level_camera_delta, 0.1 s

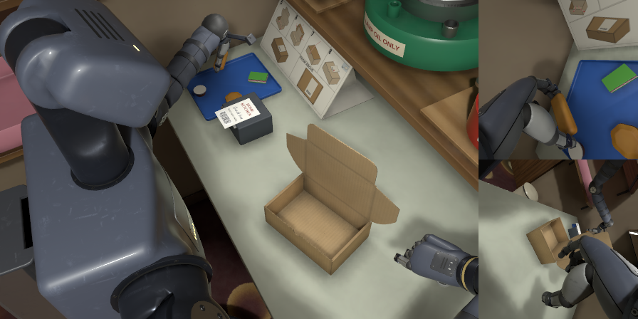R 270 887 413, 10 90 42, -88 -12 46, 47, tips 15 5 124, 15 89 125, 6 44 74, -10 41 66, -22 39 60. L -154 952 1180, -24 97 5, -19 0 -98, 80, tips 15 2 125, 24 -93 125, 6 -94 126, -10 -41 63, -21 -40 57. Base. Camera 1064, -8 78 62, 100 10 0

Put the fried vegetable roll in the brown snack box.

R500500500500500500499t500500500i501500500m500500500r500500500l500500500 L509487463499505501497t500498500i500502500m500500500r500500500l500500500 B500500500
